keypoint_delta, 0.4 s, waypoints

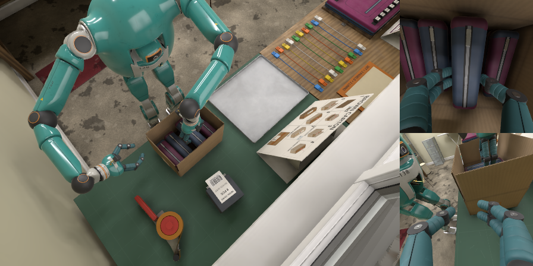R -283 942 304, 59 50 64, 64 19 -74, 40, tips 0 -29 145, 12 28 147, -12 28 146. L -53 979 396, 0 100 0, 70 0 72, 46, tips 0 31 145, 12 -32 147, -12 -32 146. Base. Camera 1096, -2 93 38, 100 2 0

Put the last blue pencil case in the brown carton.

R500499500497500503503501496t500500500i500500499m500501500 L501507501491501488512500510t500478493i500519495m500519495 B500500500
